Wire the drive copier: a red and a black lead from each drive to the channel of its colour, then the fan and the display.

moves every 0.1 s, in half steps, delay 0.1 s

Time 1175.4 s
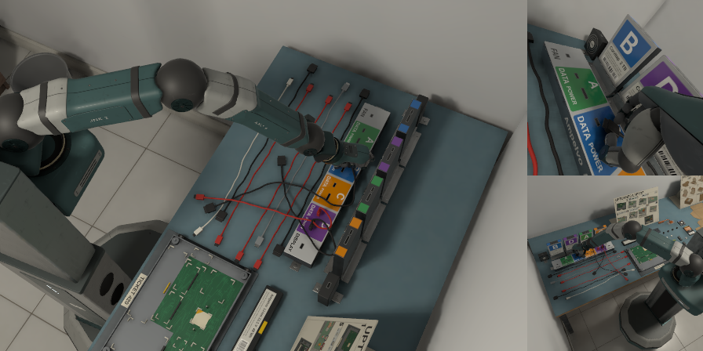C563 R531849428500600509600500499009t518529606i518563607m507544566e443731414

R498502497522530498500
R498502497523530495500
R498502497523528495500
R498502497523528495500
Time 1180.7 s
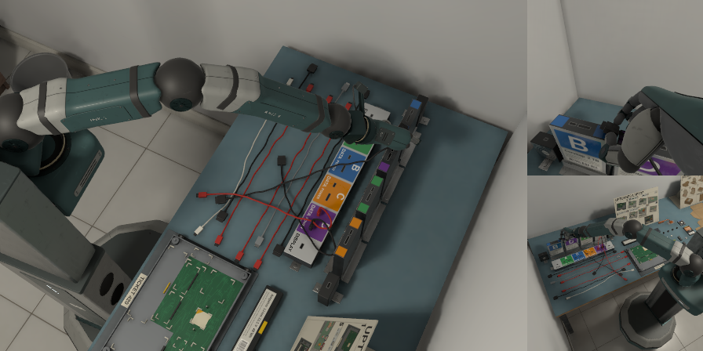C563 R560819434534579551584500445009t518530606i518563608m507545562e443730414

R500512500488492507500t499500499m500500501
R500510500498498501500i501496498m500500502
R498508501510508494500t499500500m500499503
R498508501514510492500i500497499m500499503
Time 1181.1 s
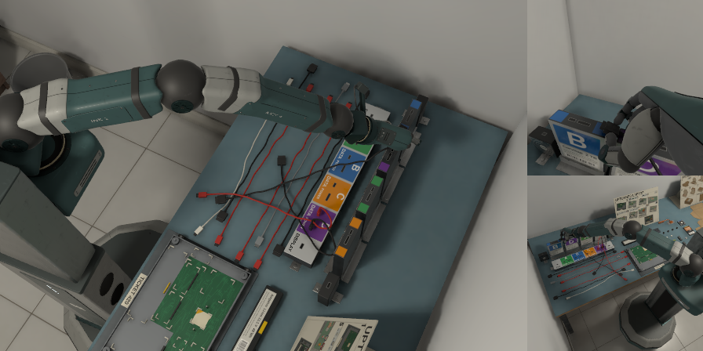C563 R560820434533580550584499446009t518529606i518562607m507545564e444732414

R498510501512510493500t498501500
R498512501
R498514501
R500516500t499501499
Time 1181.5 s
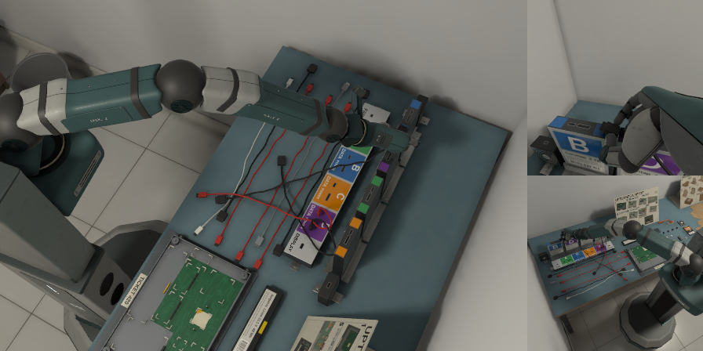C563 R560820434538576553582499443009t518529607i518562607m507544566e444732414

R500518500
R498518501501500502500
hold
hold
R498512501t499505498i501495499
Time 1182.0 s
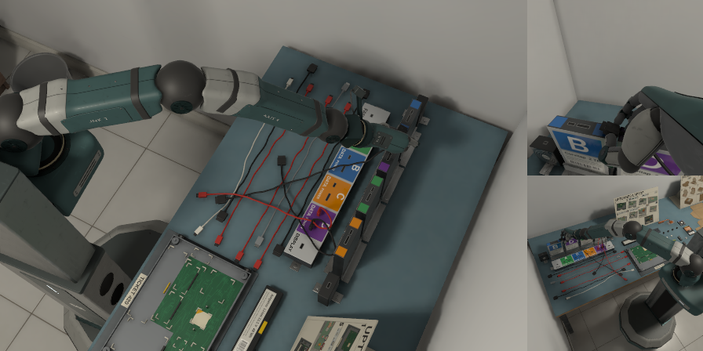C563 R560821434538576553582499443009t518528606i518562606m507544566e444732414

R498510501t499508497i501492498
R498506501t500509496i502491497m500501498
R498504501
R500504500t499508496m500501498
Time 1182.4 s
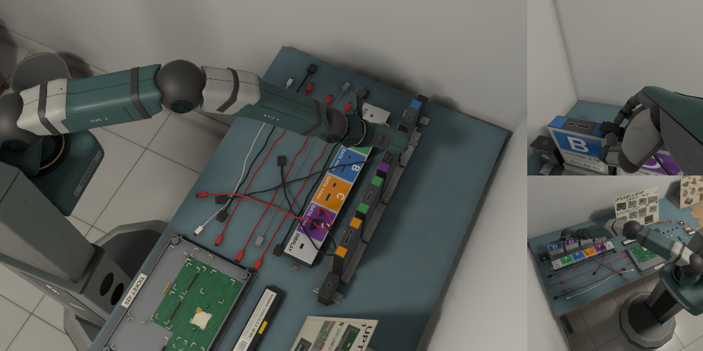C563 R560820434538576553582500443009t518529606i518563607m507544565e444732414

Ri501490496
hold
hold
Rt500504499i501495498
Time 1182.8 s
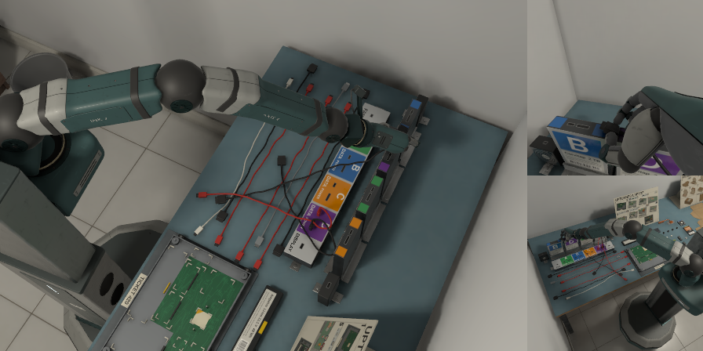C563 R560820434538576553582500442008t518530606i518563608m507545564e444731414

R500508500t500499500i501500500
R500510500t500498500i501502500
R500512500i500502500
R500512500t499499500
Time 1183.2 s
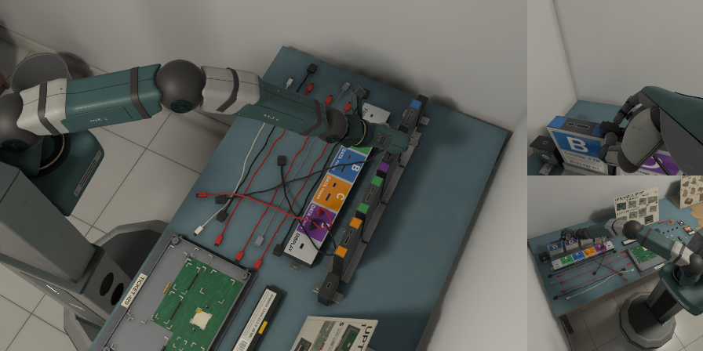C563 R560821434538576553582500442011t519529606i519564608m507545564e444732413

R500508500
hold
hold
hold
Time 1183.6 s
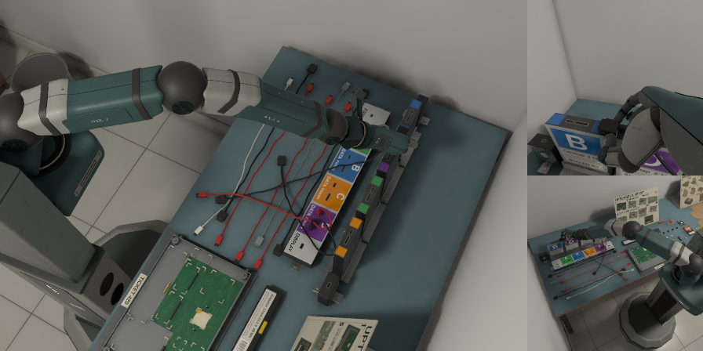C563 R560822434538576553582500442012t518528606i519565608m507545563e444733413

hold
Rt500505500i500495500m500499511
hold
Rt499500500i499499500
Rt500504498i500496497m499500504
Rt500507497i501492496m499501499
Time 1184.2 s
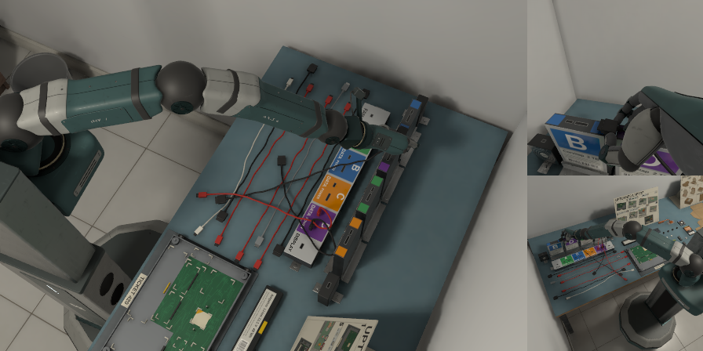C563 R559822433538576553582500442009t518529607i518564609m507543571e444732413

Rt501510496i502490495m500500497
Rm500500497
Rm500500497
Rt500509496m500500497
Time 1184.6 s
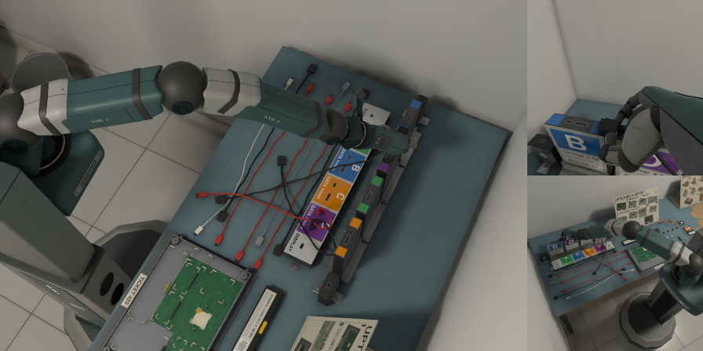C563 R560822433537576553582500442008t518530607i518563608m506543567e444733413

Rm500500497
hold
Rm500501498
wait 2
R499484503
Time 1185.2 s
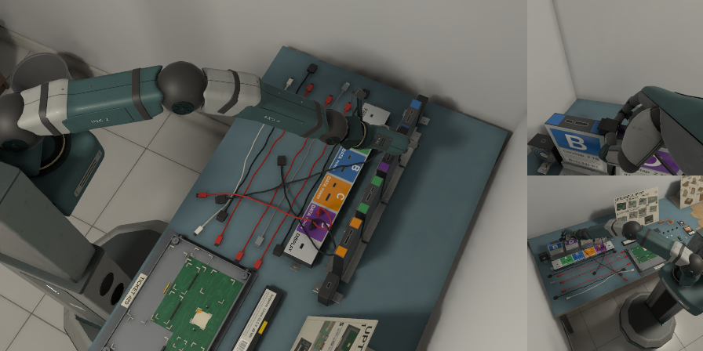C563 R560822434538576553582500442008t518530606i518563607m506544564e444733413

R498464504
R483446503496496498500t500508497i501492497m500501499
R463442502492492498500t500505498i501495498
R443450495482486497500
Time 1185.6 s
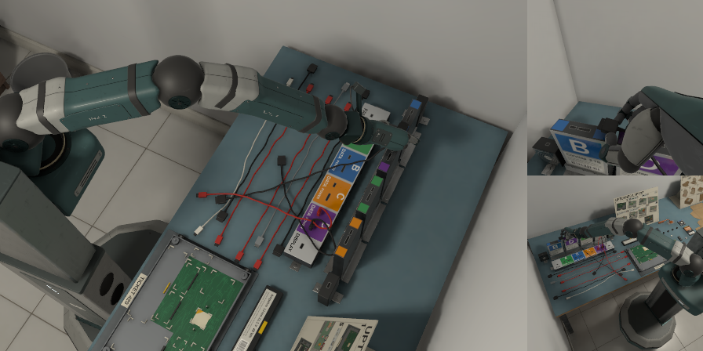C563 R557814434537577552583498444008t518530607i518563608m506545563e441721414

R426464491474480495500t500506498
R419476487469478496500t500507497i501493497
R418482485469478496500i501492497
R424490488469478496500t500508496i501492496
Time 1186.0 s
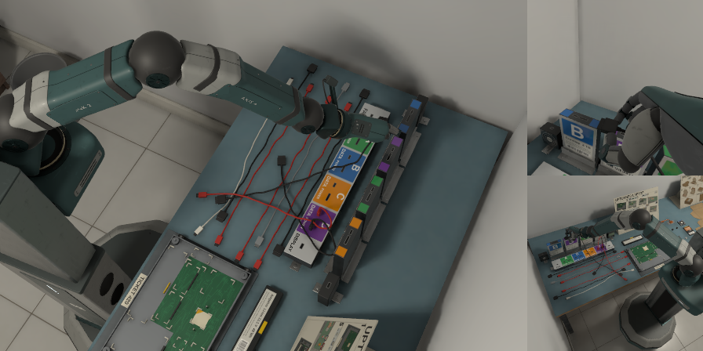C563 R542807431534584542589486457009t518530607i518563608m506545563e435704412

R431496491467476497500t500509496i501491496
R441504492467476497500
R452508495469478496500t501509496
R465512496469478496500t501508497i502492497
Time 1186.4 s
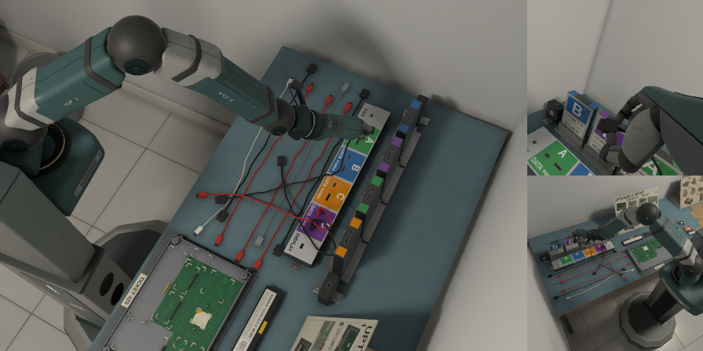C563 R528807428531591527594475477009t518530607i518563608m506545563e430697412

R472516496469478496500t501505498i501495498
R476520499470478497500t500504498
R480520498470478497500i500496498
R482518497471478495500
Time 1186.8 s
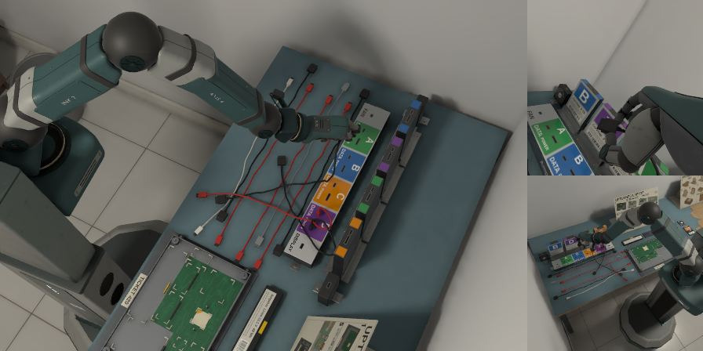C563 R522811427531594511595469500009t518530607i518563608m506545563e430697413

R482518497471478495500m500499500
R482518497469478496500
R482516497469478496500
R482514494471478495500
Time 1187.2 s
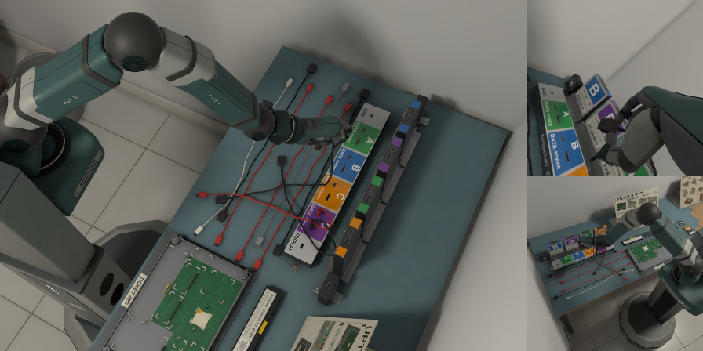C563 R518814425534594494592468522009t518530606i518563608m506545563e430698413

R482514494470478493500
R482514494470478493500
R483514496469480496500
R482512494469480496500
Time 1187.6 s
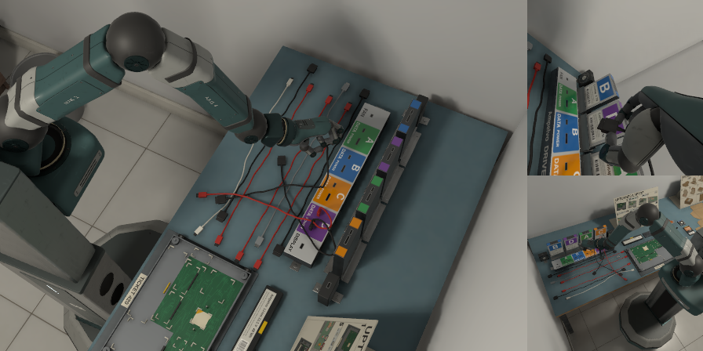C563 R515817423541589479585471544009t518530606i518563608m506545563e431698414

R484512493470480493500
R490514495470480493500
R496516498469480496500
R503518501469478496500
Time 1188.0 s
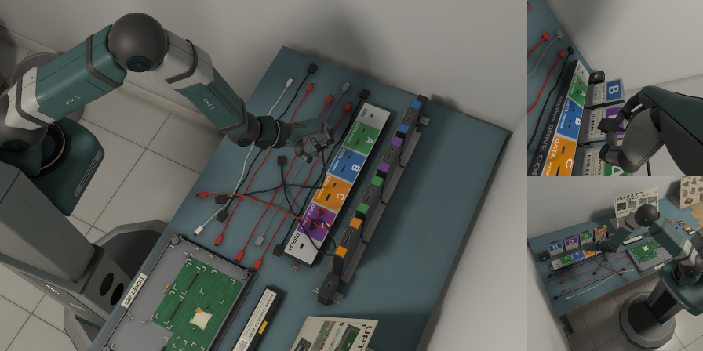C563 R512820422549581467576480562009t518530606i518563608m506545563e432700415

R511522503468478494500
R522528505470480493500
R533534508470480493500
R541540512470478493500i501494498
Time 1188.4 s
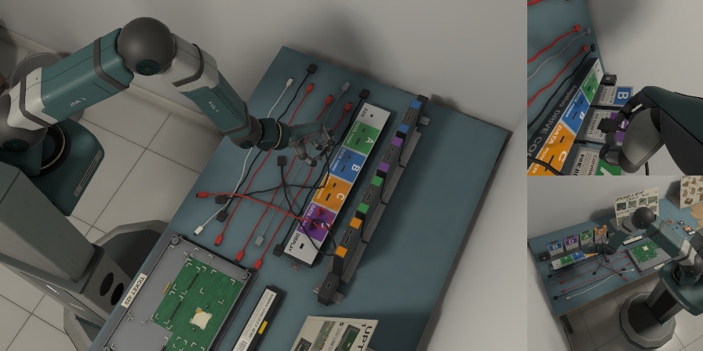C563 R516825422558570458565493576009t518530606i518563608m506545563e436707416

R546546514470478493500
R546552516470480493500t500505498
R540558515472482494500t500506498i501493497
R525556510483488496500t500507497i501492496
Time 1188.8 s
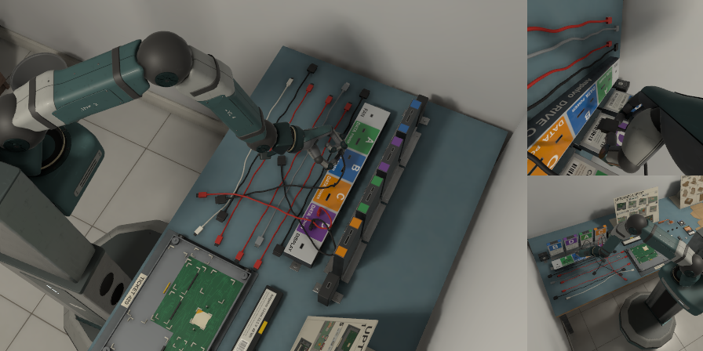C563 R526835425568556453552508585008t518530606i518563608m506545563e441721418

R509548506t500508497
R499528503499498498500t500507497i501492497m500501500
Rt500505498i501495498
Rt500504499
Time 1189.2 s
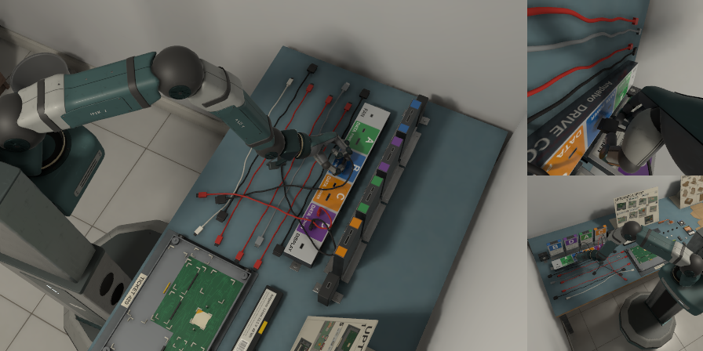C563 R528843426571552453549512586008t518530606i518563608m506545563e442728419

Ri501495498
R501498502m500499500
R505494511501500502500
R512488523504498502500
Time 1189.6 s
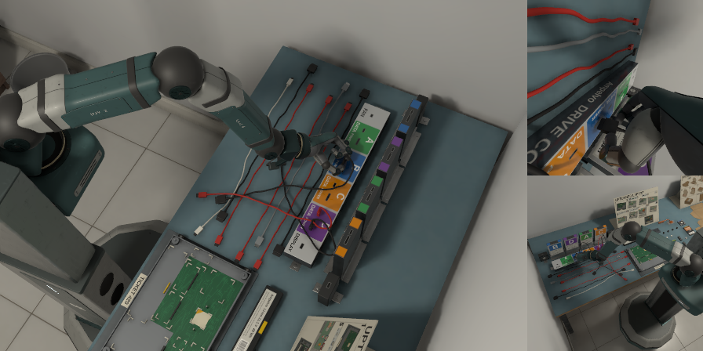C563 R528842426571553453549512586009t518530607i518563608m506545563e442728419

R520490540507498503500
R523496552508498505500
R521500553508498505500
R517500546507498503500
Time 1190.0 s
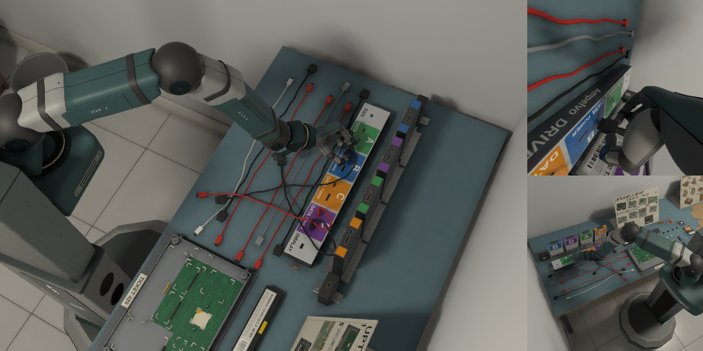C563 R533841435570557456547509588009t518530607i518563608m506545563e442729423

R511498529
hold
hold
R499500503500500500500
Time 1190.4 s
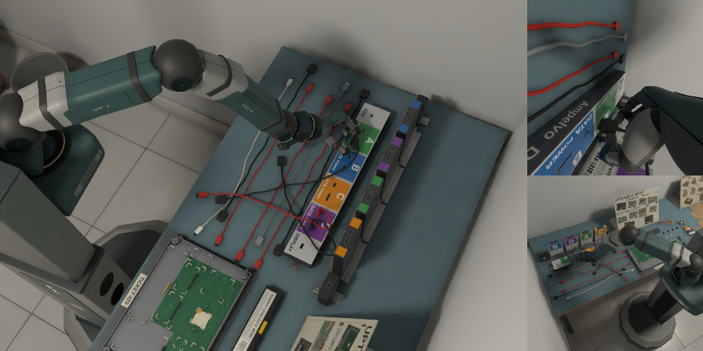C563 R534841439570558458547508588009t518530607i518563608m506545563e441730425

B499500500
B490500500
B476500500
B465500500
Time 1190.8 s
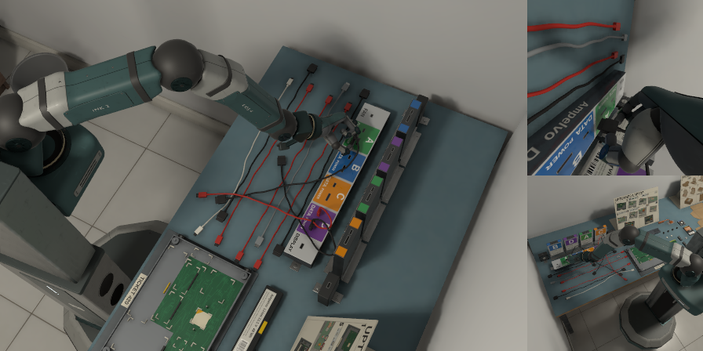C563 R534842438569558458546508588009t518530607i518563608m506545563e440730421

B464500500
B474500500
R500502504
hold
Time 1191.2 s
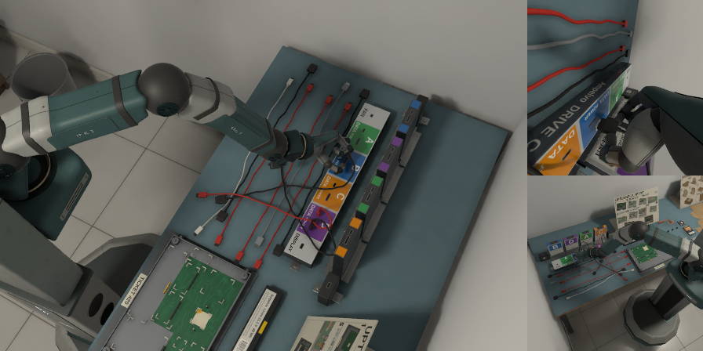C563 R528841425570558458546508588009t518530607i518563608m506545563e436730410

hold
hold
hold
hold
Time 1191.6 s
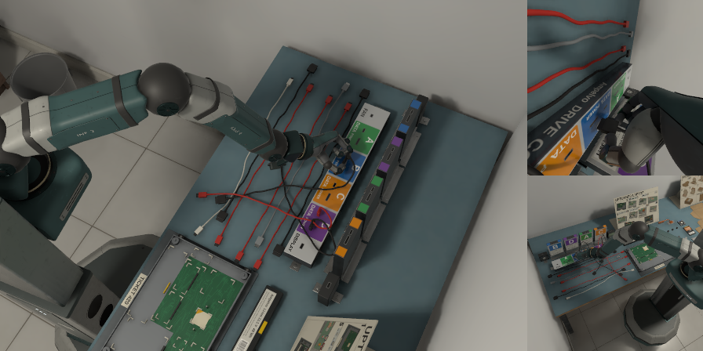C563 R529841426570558458546508588009t518530607i518563608m506545563e436730411

hold
R500508500
R499512498
R499510498
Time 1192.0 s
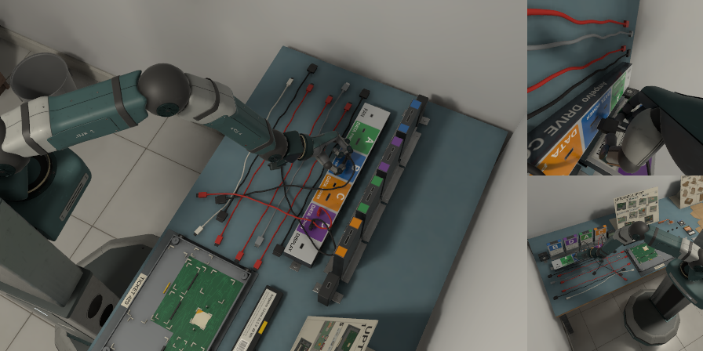C563 R529842426570558458546508588009t518530607i518563608m506545563e436731411

hold
hold
hold
R500502500
hold
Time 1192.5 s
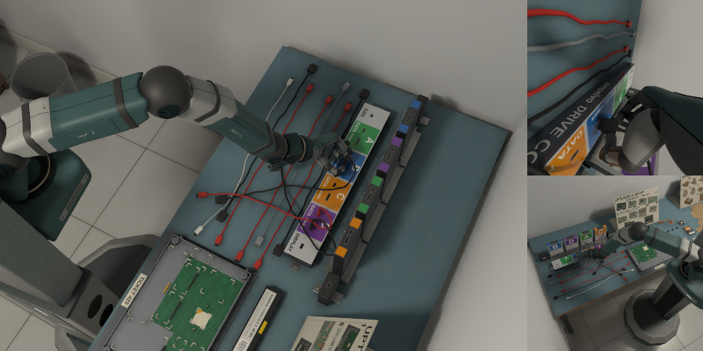C563 R529843425570558458547508588009t518530607i518563608m506545563e436732411

R499502498
R499502498
R498502497
R498502497
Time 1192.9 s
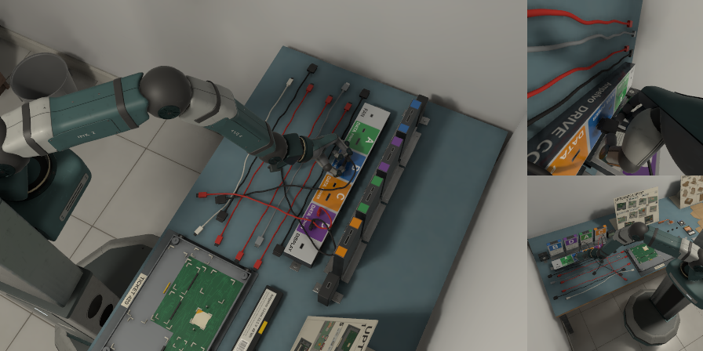C563 R528844425569558458547508588009t518530607i518563608m506545563e436732411

R500500496
R500500496
hold
hold
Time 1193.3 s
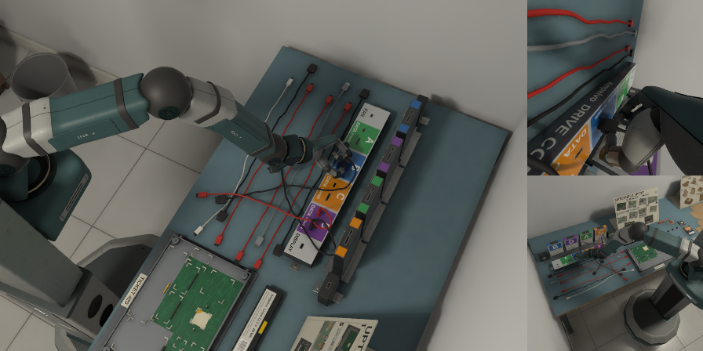C563 R528844424569558458547508588009t518530607i518563608m506545563e436732410

R503500501
R504500502
R502500503
R503498505
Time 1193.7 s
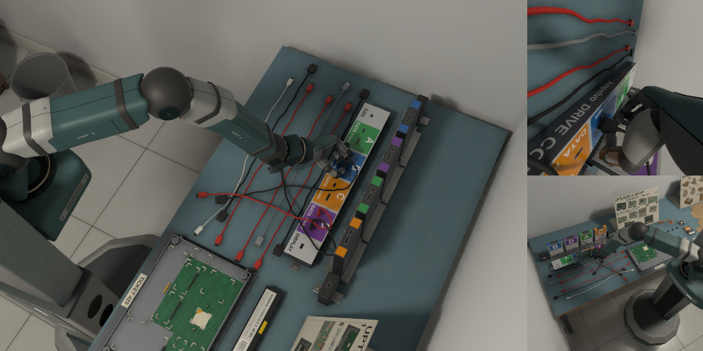C563 R529844425569558458547508588009t518530607i518563608m506545563e436732410

hold
R500500504t501505498i501496499m500500501
hold
R500502504
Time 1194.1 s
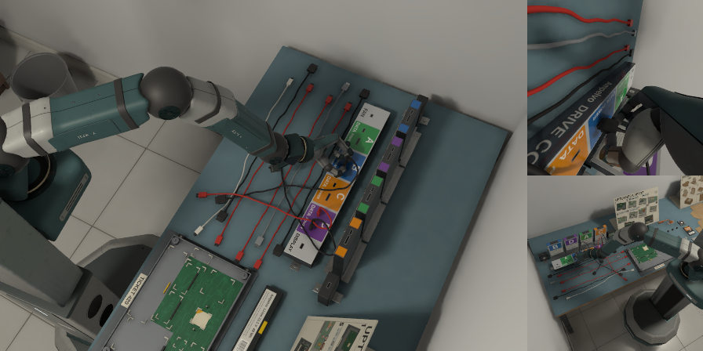C563 R529844426570558458547508588009t518530607i518563608m506544563e436732411

Rt501506497i500495498
Rt501507497i500494497m500500499
Ri501493497
Rt501509497i501492497
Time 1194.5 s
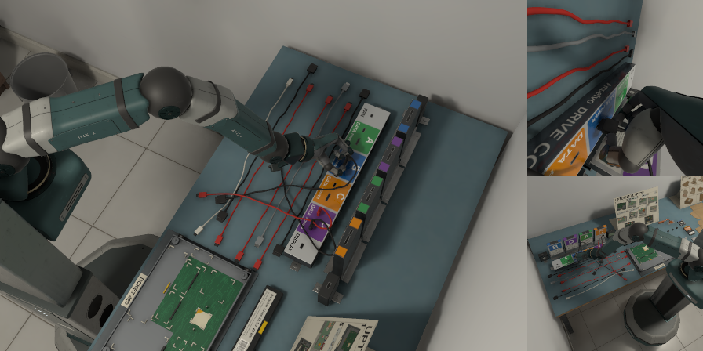C563 R529844426570558458546508588009t517530607i518563608m506545564e436733411

Rt502510496i502491496
R500502500503502498500
R499504498507504496500m500501500
R498504497510506494500
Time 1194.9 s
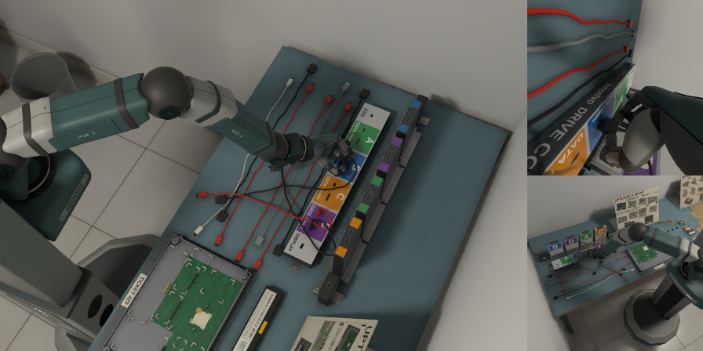C563 R529844426570559459547506588008t517530607i518563608m506544563e436733411

R498506497514506492500
R498506497515508491500
R497508495515508491500
R498508497515506491500
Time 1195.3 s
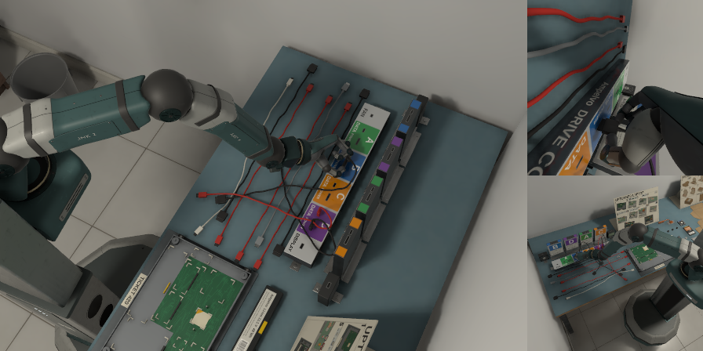C563 R529844425571558461552495586009t517530607i518563608m506545563e437735410

R498508497512506493500
R498508497507504496500
hold
hold
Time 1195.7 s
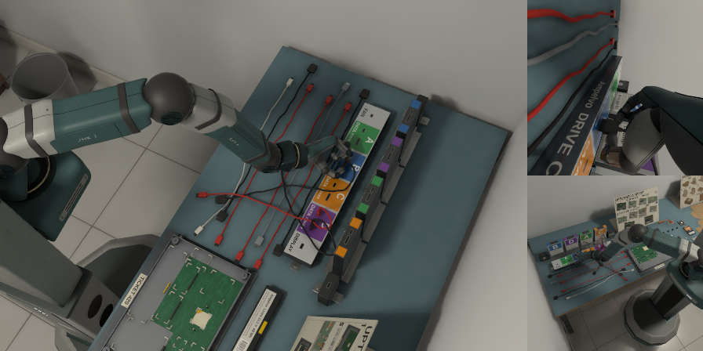C563 R528844425573558463554486583009t516530607i518563607m506545563e437736410

Rt504512495i501490496
R501508497498500501500t504518491i502485493
R501510497497498502500t505520489i503483491
R499512498
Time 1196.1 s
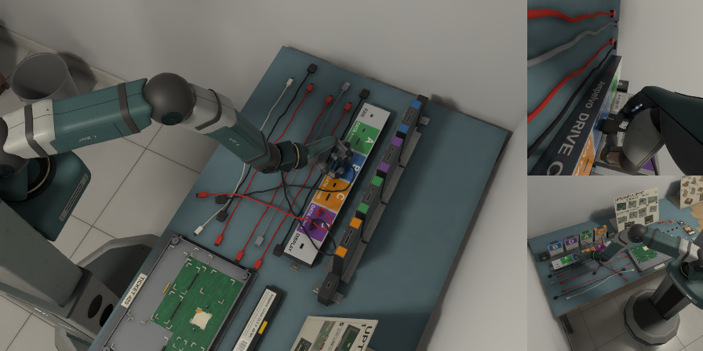C563 R528844425573558463554487583008t517530607i518562607m506545563e437736410

R499514498
R499516498500500500500i503484492
hold
hold
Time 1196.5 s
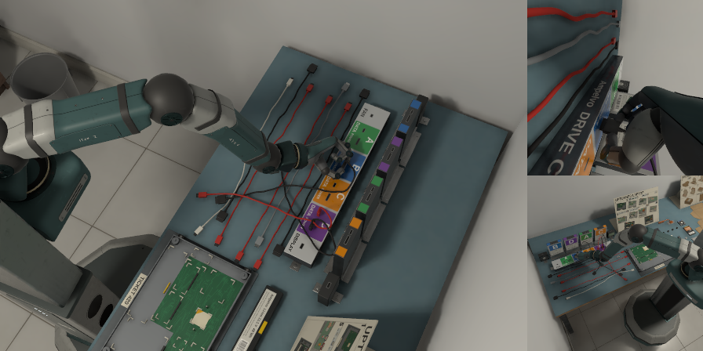C563 R528844425573557462553487584008t516531606i519562607m506545563e437737410

hold
R499514498
R498512497500500500500
R497512495502502499500
R496512493
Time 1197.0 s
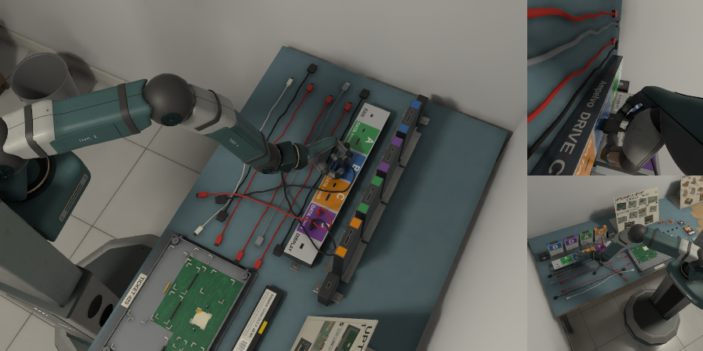C563 R528844425573557463554486583008t516531606i519562607m506545563e437737410

R496512493502502499500
hold
hold
R498508497
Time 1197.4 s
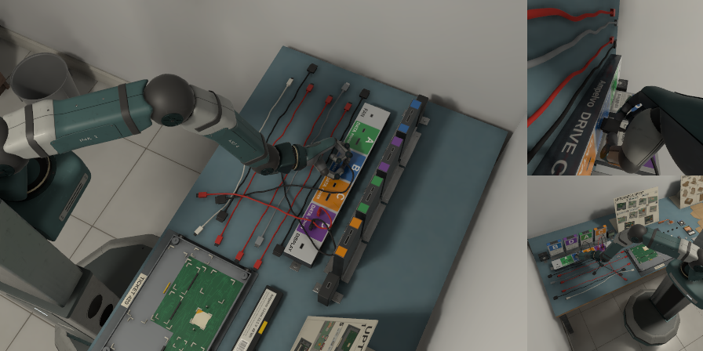C563 R528844424573557463554484583008t517531606i519562607m506545563e437737410

R498506497
R499504494
hold
hold
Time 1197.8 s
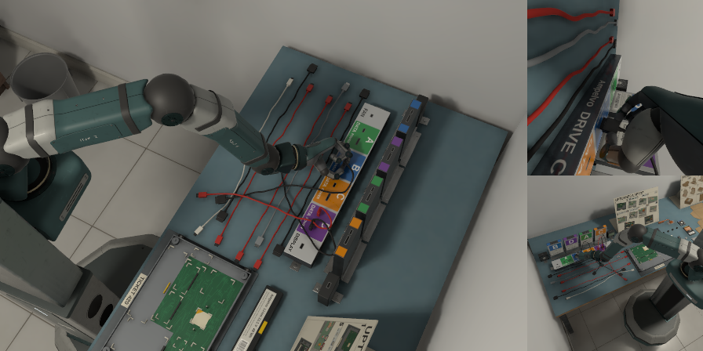C563 R528844424573557463554485583008t519531606i519562607m506545563e437737410

R498506497498500501500
R498508497497500502500
R498510497495498503500
R498512497495498503500
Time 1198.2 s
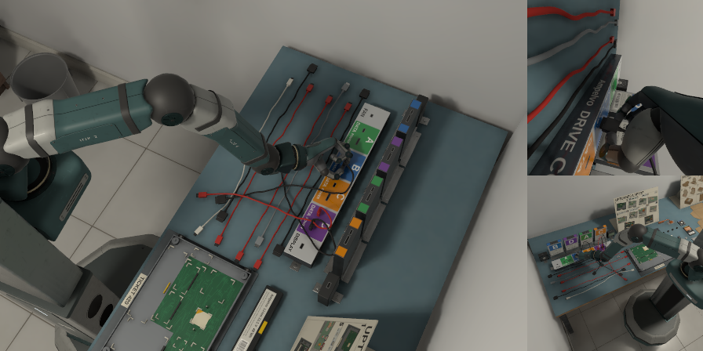C563 R528844424573557462554486583008t519531606i519562607m506545563e437736410

R498514497496498505500
hold
hold
R498514497497498502500t504520489i502482491
